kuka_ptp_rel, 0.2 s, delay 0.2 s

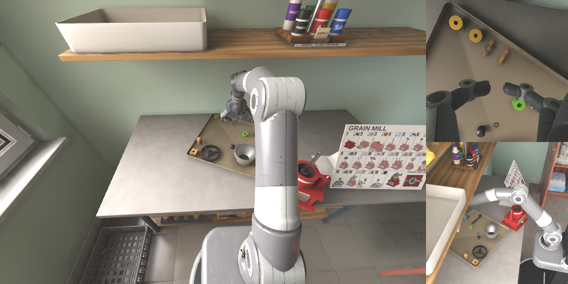R joints 1 37 2 79 -18 61 69, 753 -1 902, 21 0 -98, 9 -100 2, 20, tips 0 -23 158, 30 125 157, 0 20 160, -30 124 157. Torso joints 635. Base. Camera 19 154 1503, 68 -3 -73, -4 -100 0

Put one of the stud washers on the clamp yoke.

PTP_REL {A1 -1.88, A2 3.36, A3 -1.27, A4 -4.99, A5 -1.00, A6 1.33, A7 2.44}
GRIP(20.4)
